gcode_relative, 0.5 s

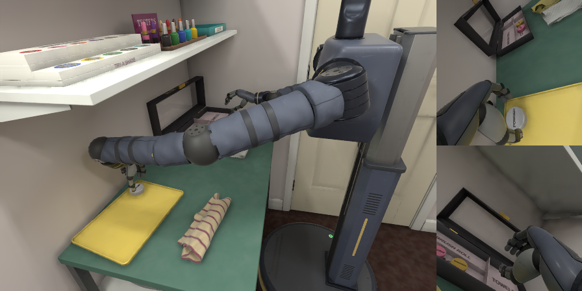R 503 -286 596, 76 1 -65, 65 1 76, 28, tips 15 25 124, 21 68 125, 4 68 125, -12 68 122, -27 71 109. L 671 290 511, -1 0 -100, -32 95 0, 63, tips 14 -8 124, 24 -86 126, 6 -86 125, -10 -40 66, -22 -39 59. Base. Camera 141 797 1021, 33 -80 -50, -94 -35 -6

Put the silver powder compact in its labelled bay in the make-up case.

T1 G91 G1 X0.0 Y0.0 Z0.0 A0.0 B0.0 C0.0 S27.8
T2 G91 G1 X1.8 Y5.5 Z-5.6 A0.0 B0.0 C0.0 S63.0
